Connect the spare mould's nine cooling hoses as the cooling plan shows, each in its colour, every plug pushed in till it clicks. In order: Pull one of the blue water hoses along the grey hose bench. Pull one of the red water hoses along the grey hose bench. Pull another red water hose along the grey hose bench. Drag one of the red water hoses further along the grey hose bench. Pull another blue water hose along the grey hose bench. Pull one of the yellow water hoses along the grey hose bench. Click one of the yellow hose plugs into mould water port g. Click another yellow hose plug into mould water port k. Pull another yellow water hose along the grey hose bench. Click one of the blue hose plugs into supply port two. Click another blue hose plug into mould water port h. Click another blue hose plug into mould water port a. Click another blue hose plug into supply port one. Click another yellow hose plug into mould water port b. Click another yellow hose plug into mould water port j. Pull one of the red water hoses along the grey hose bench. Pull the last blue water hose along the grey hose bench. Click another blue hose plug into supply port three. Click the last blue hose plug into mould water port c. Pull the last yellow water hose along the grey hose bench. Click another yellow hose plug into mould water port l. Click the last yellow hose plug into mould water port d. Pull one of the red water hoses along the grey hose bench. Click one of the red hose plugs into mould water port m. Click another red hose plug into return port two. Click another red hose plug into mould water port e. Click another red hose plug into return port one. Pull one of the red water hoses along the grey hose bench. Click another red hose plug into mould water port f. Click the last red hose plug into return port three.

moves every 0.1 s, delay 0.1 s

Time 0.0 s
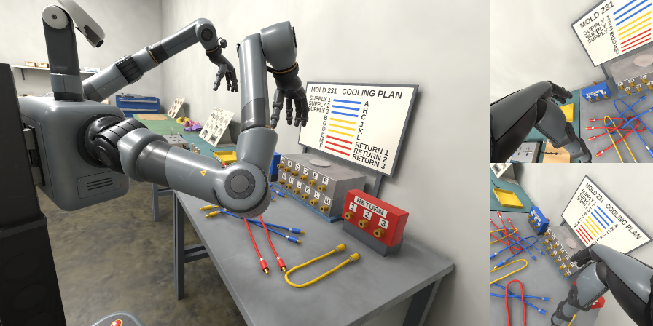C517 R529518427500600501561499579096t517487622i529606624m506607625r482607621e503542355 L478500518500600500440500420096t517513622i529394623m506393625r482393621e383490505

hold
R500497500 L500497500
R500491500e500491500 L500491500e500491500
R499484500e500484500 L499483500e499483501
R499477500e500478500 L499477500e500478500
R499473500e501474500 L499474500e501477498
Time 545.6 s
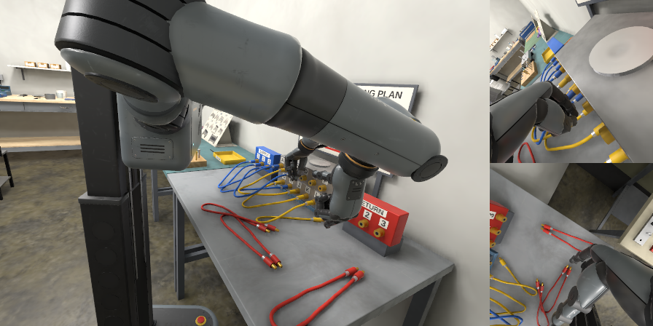C517 R546552374469549582518587455068t517488622i529601625m506544575r487540566e478488305 L557580481500599488544490411000t517457621i524444625m506449624r487459556e515489518

R498506512496501498500t500516499i499490500 L497495499t499520502i502484502m500481503r500501505
R496511524492502498500t500512495 L495491496t499528501i502480500m500479500r500501509
R493515535488503497500t500511489i499492494 L494488494t500524500i502484499m500479499r500501508
R491518541485503495500t500512486i499490488 L496487492t501514500i501489499m500487499
R490519544484503495500t500511489i499489485 L501487490501499500500t501505500
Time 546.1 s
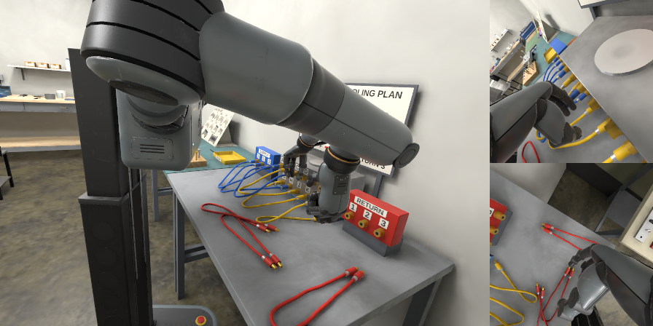C517 R544559386475562575521579442039t517509616i527586623m506544575r487540566e486489308 L555576479500599489544490411044t516485623i526423625m506424625r487460565e514486518

R488519544484504495500t500510494i499490489 L506488488i500498500m500498500
R487520544485504495500t500509498i499490495e548501526 L510490486501499501500t500499500
R486520544485503495500t500505499i499490498 L513492484502499501500m500500499
R486519544484503495500i499494500 L516493483502499500500i500501499
R488520544484504495500i499496500 L518494482502499500500
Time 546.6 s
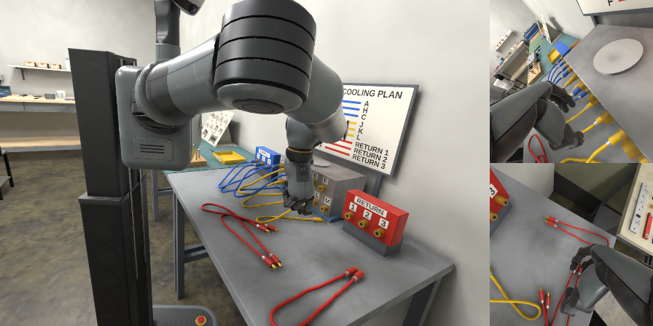C517 R536570409487583555524556421017t517523608i526569609m506544575r487540566e513491326 L560570471499600491545493411050t517487623i527420625m506420625r487460566e518486510

R490520545484505496500i500498500 L518494482502499500500t500499501m500501500
R492521546484505496500t500502500 L515494482503498500500
R494523546484504497500t500499500i500498499e532511581 L511493483503498499500
R499523545484505498500t501503499i500495498m500500498r500500499e521516580 L506493485502499499500
R503523544484506499500t500501500i500499500m500499500r500500501e510521579 L501492487502498499500
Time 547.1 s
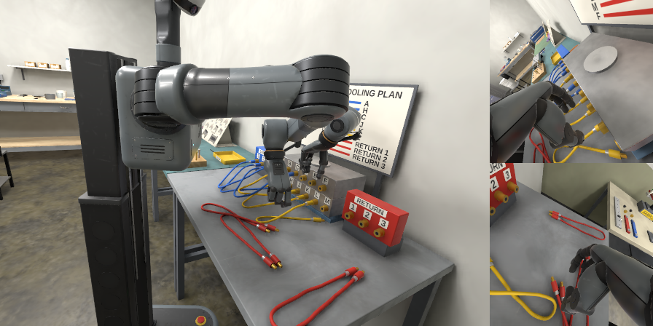C517 R531583433498596528520528406015t517524607i526566609m506544575r487540566e532498368 L568567462499600496548497412048t517486624i526421624m506421625r487460566e523488497

R504523542484505499500t500503499i500498499m500500499r500500499e501524573 L497492488502498499500
R505521539486504500500t500501501i500503501m500500501r500500501e493525566 L494492490502499499500e501497494
R503515529490503500500 L496493492502499499500e500495494
R500510519494502499500 L498496494
R500505509
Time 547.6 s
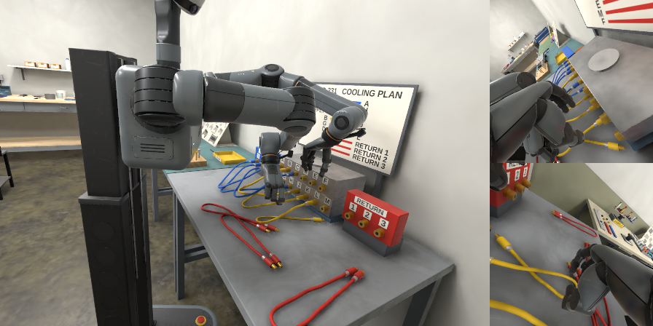C517 R532594452501600502512502401012t517526608i526566609m506544575r487540567e527509400 L567563457500600500550500414048t517486624i526421624m506421625r487460566e523487493

R500502502500500500500
hold
hold
R499508499500501500500
R497517498500503500500
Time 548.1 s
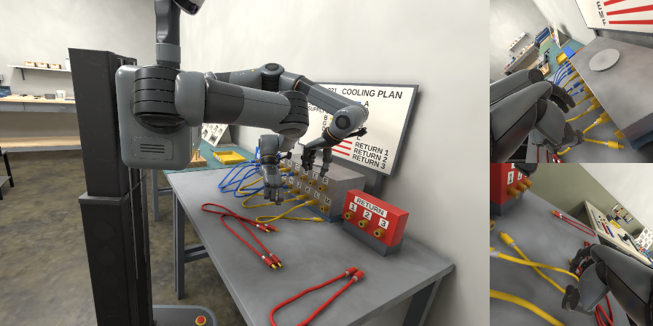C517 R532595453501600501511501401012t517526608i526567609m506544575r487540567e527511401 L567563456500600500550500414048t517486624i526421624m506421625r487460566e523487493

R496524497500505500500
R497527497500505501500
R498524498
R499520499500501500500
R499516500
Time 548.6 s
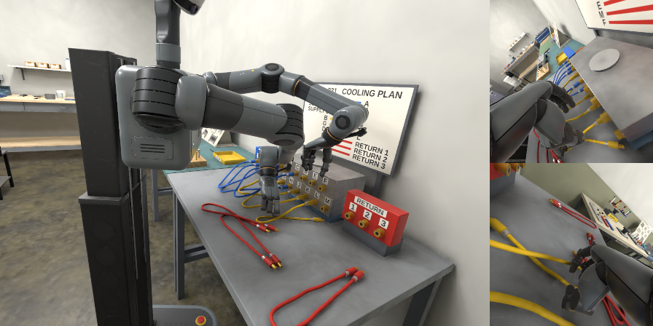C517 R531608452500600500504500400012t517526608i526567609m506544575r487540567e525519402 L567563456500600500550500414048t517486624i526421624m506421625r487460566e523487493

R499513500
R499508500
hold
Ri500500501 L501500500
hold
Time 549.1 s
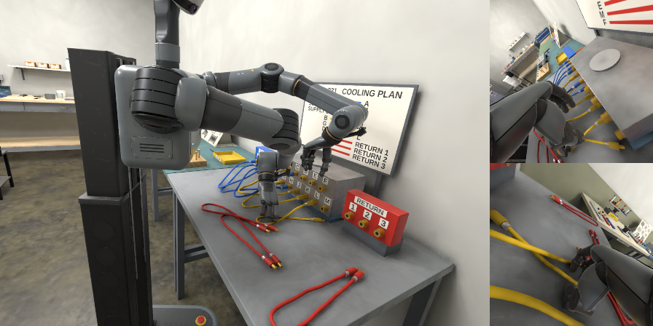C517 R531611452501600499504499400012t518526608i526567608m506544575r487540567e524521404 L567562456500600500550500414048t517486624i526421624m506421625r487460566e523487493

Rt500503500i500498501
Rt500505500i500496501
hold
Ri500496500
Ri500495500
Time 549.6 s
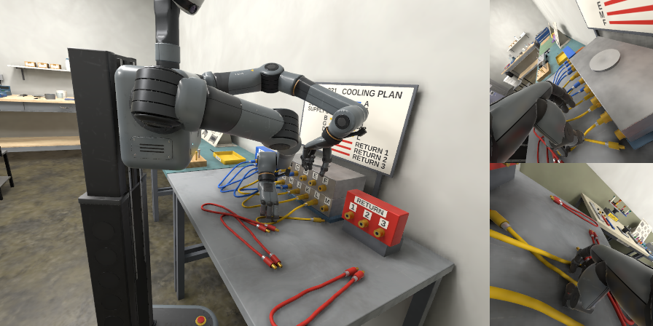C517 R531611451501600499504499400007t518531608i526565609m506544575r487540567e524521404 L567562456500600500550500414048t517486624i526421624m506421625r487460566e523487493

R499506501
Rt500501500i500500501
Rt500502500i500501500
hold
Rt500502500
Rt500502500
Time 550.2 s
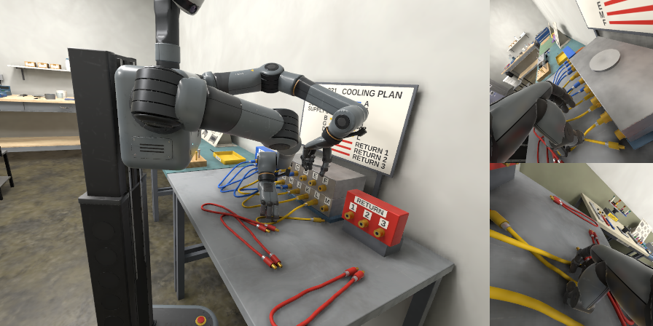C517 R531611451501600499504499400004t518534608i526566608m506544575r487540567e523521404 L567562456500600500550500414048t517486624i526421624m506421625r487460566e523487493

Ri500501500
Rt500502500
hold
Ri500501501
Ri500501501
Rt499501500
Ri500501501
Rt500500499i500498500
Rt501507496i499491497m500500498r500500497
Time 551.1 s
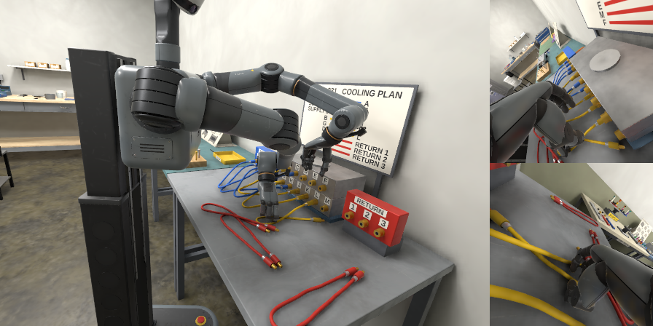C517 R531611452501600499504499400003t517536607i526567608m506544575r487540567e523521404 L567562457500600500550500414048t517486624i526421624m506421625r487460566e523487493

Rt503514492i499485493m500500497
Rt503516491i499483492r500500497
Ri499485494m500500497r500500497
Rt502511494m500500497r500500497
Ri499486494m500500497r500500497
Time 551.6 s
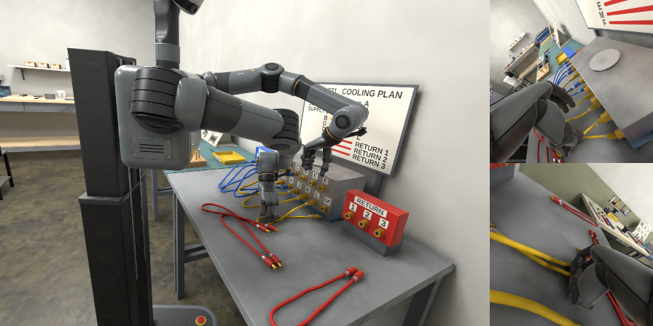C517 R531611451501600499504499400000t518543604i525562606m506544570r487540562e524521404 L567562456500600500550500414048t517486624i526421624m506421625r487460566e523487493

Rt502513493i499484492m500500497r500500497
Rm500500497
Rm500500497r500501497
R499505502t503513492i499483491m500500497
R499503502m500500497
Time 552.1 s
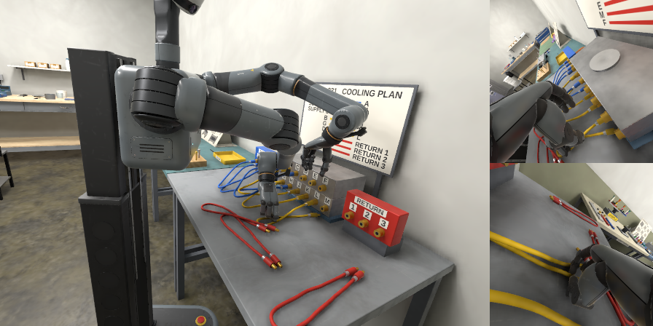C517 R531611451501600499504499400000t518543605i525561607m506544566r487541558e524521404 L567562456500600500550500414048t517486624i526421624m506421625r487460566e523487493

R498501502502499501500m500501498r500501499
R496497502502498501500t503514492
R494494501502496501500m500501499r500501499
R492495499501494500500t503515491i499483490r500501499
R490497499500491500500t503516490i499483490
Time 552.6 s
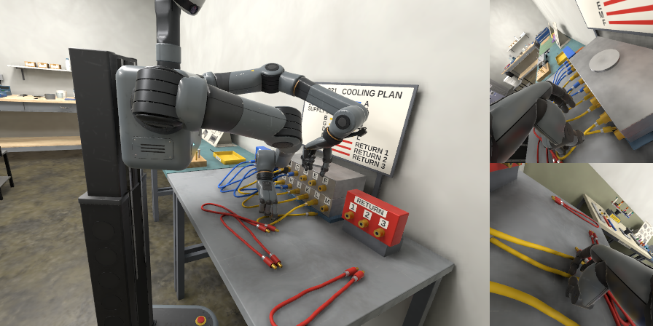C517 R529609451500600500510500400000t518543606i525560608m506545563r486542557e525518402 L568562457500600500550500414048t517486624i526421624m506421625r487460566e523487493

R490499499500488501500
R491499500500487501500i499483489
R492499501500485500500i499482489
R492499501500484500500
R494499501500485500500
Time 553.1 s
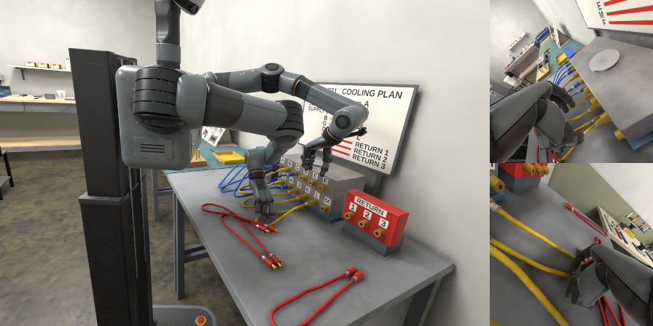C517 R524609451500600500536500407000t518542606i525560609m506545563r486543556e525514403 L568562457500600500550500414048t517486624i526421624m506421625r487460566e523487493

R495499501500486500500t503517489
R496500501500487500500
R497500501500489500500
R497499501500492500500
R498499501500494500500
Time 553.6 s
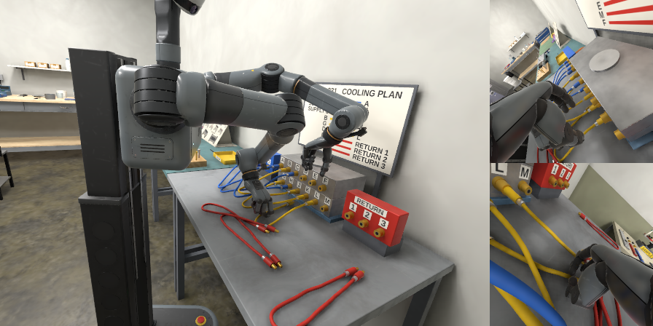C517 R522609452500600500556500417000t518542606i525560609m506545563r486543556e525511404 L567562457500600500550500414048t517486624i526421624m506421625r487460566e523487493

R499500500500496500500
R499500500500498500500
R499500500500499500500
hold
R500500500
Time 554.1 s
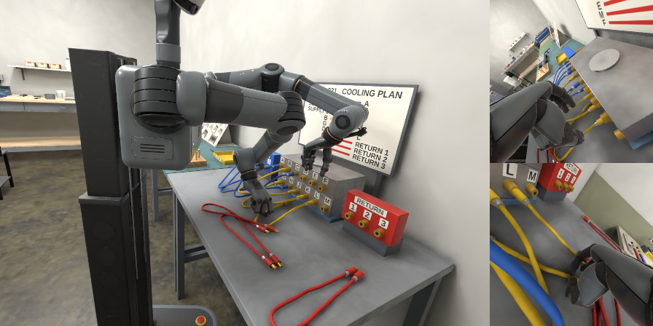C517 R521609452500600500559500419000t518542606i525560609m506545563r486543556e525511404 L567562456500600500550500414048t517486624i526421624m506421625r487460566e523487493

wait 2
R500499500500501500500
R500499500500502499500
R500500499501504498500
R500500499501505498500
R500499498501506498500
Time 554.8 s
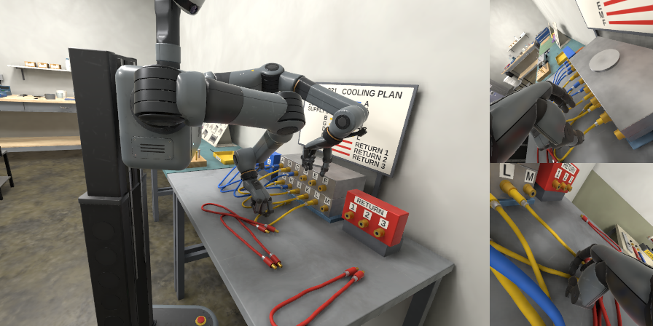C517 R522608452502600501556500417000t518542606i525559609m506545563r486543556e525511404 L567562457500600500550500414048t517486624i526421624m506421625r487460566e523487493

R500498498501508497500
R501498498501511496500
R501499498502512496500
R500499498502510496500
R500499498501509497500
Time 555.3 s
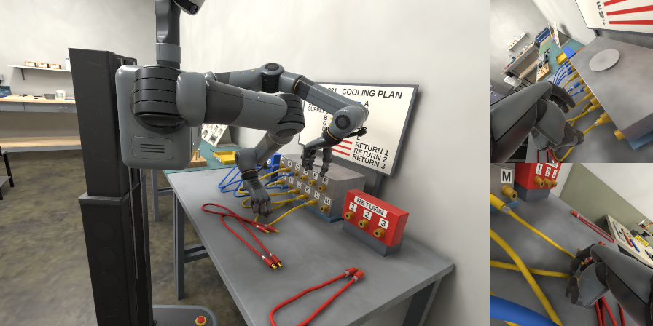C517 R522608451509600504540500408000t518542606i525559609m506545563r486543556e525512404 L567562457500600500550500414048t517486624i526421624m506421625r487460566e523487493

R500499498501508497500
R500499499501506498500
R500499500501504499500
R500500500500502499500
R500500499500501499500
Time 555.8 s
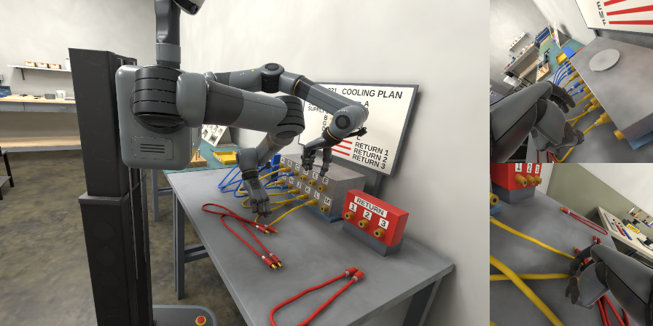C517 R523607450513599504529500404000t518542606i525559609m506545563r486543556e525513404 L567562457500600500550500414048t517486624i526421624m506421625r487460566e523487493

hold
hold
hold
R500499499
R501498499500499501500
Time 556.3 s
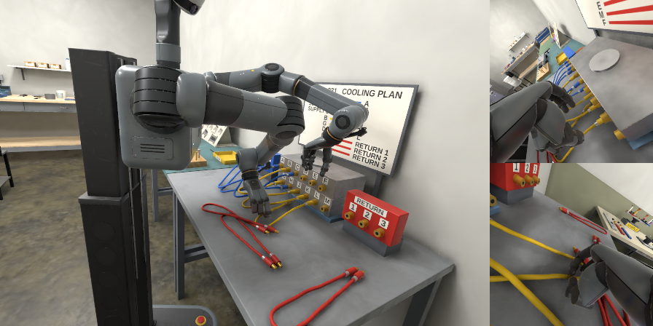C517 R523607450513599504528500404000t518542606i525559609m506545563r486543556e525513403 L567562457500600500550500414048t517486624i526421624m506421625r487460566e523487493

R502496497500497501500
R503495496499495502500
R504493494499493503500
R505492492499492503500
R507492490499490503500
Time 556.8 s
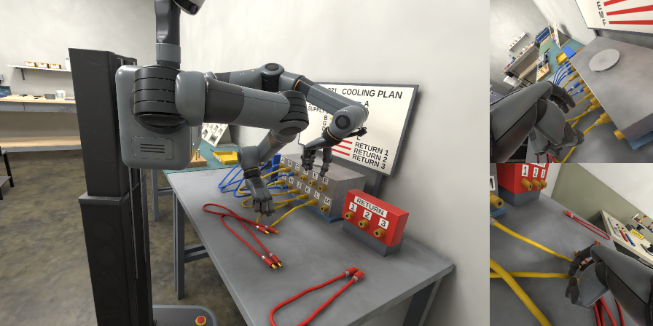C517 R525604448509600504539500408000t518542606i525559609m506545563r486543556e527509400 L567562457500600500550500414048t517486624i526421624m506421625r487460566e523487493

R509492488498488504500
R511494486498486504500
R514496484498485503500
R514497482498485503500
R515497481498484502500
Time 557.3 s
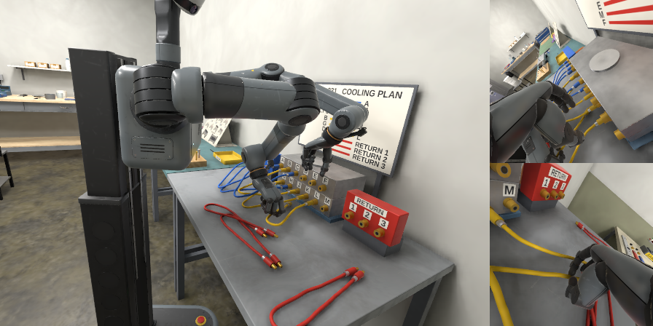C517 R531602440502600502562500421000t518542606i525559609m506545563r486543556e530501392 L567562457500600500550500414048t517486624i526421624m506421625r487460566e523487493

R516498482499484502500
R517499484499484502500
R518499485499484501500
R519500485500484500500
R519500486500484500500
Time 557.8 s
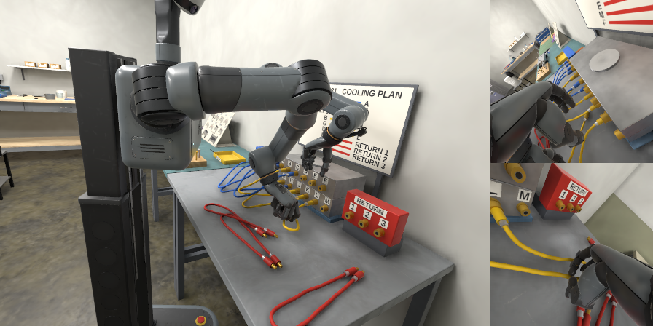C517 R542601431500600500583501444000t518542606i525559609m506545563r486543556e531494381 L567562457500600500550500414048t517486624i526421624m506421625r487460566e523487493

R519500487500484500500
R518500488500484500500
R517500488500483500500
R515501489500483500500
R513501491500483500500
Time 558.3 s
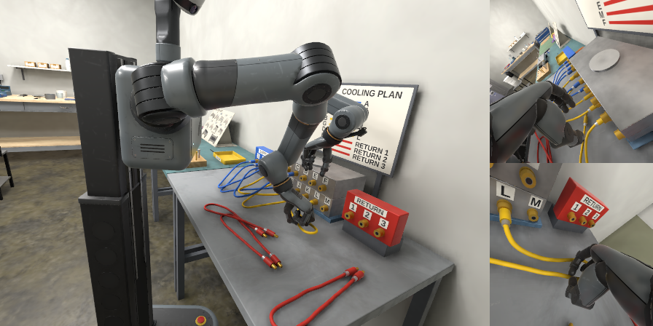C517 R552601425499600500596501474000t518542606i525559609m506545563r486543556e530488372 L567562457500600500550500414048t517486624i526421624m506421625r487460566e523487493

R513501492501483500500
R512500493501484500500
R510501494500485500500
R509501495500487499500
R508500495500489499500
